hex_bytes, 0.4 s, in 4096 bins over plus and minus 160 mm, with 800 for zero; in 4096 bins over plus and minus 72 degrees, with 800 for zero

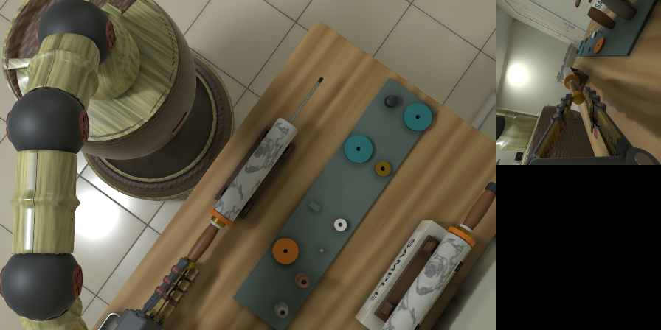R -141 1285 -104, 57 21 79, 23 89 -40, 27. Base. Camera 1352, -1 100 9, 100 1 0

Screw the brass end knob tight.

80380580780A801D01B8C800800800
